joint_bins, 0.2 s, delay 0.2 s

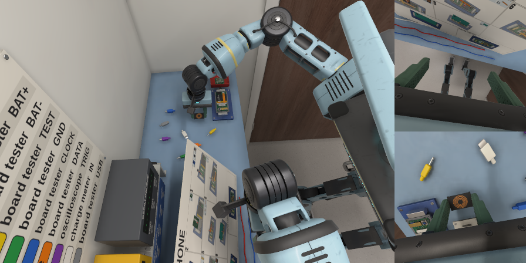R joints -27 135 43 83 115 -70 -62, 584 -372 49, 1 0 -100, 100 -4 1, 41. L joints 147 25 -88 99 -66 98 -103, 461 78 217, 0 0 -100, 0 -100 0, 110. Torso joints 326. Base. Camera 555 204 796, 5 -55 -83, -99 5 -9

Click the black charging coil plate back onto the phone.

145 105 119 145 117 120 124 72 128 128 128 128 128 128 128 255 128 128 128 128
